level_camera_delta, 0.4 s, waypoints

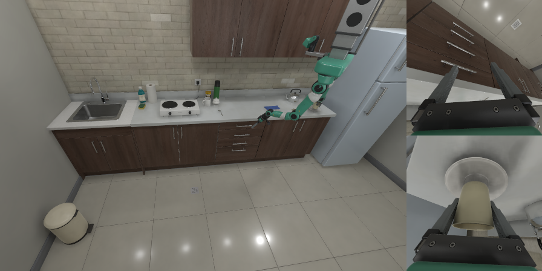R 1499 1020 2010, 35 81 47, -81 0 59, 69. L 607 1071 1579, -36 88 32, -66 0 -75, 80. Base. Camera 1983, 2 61 79, 100 -4 0

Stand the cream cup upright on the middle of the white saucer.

R502517503500500500495 L500500500 B500500500
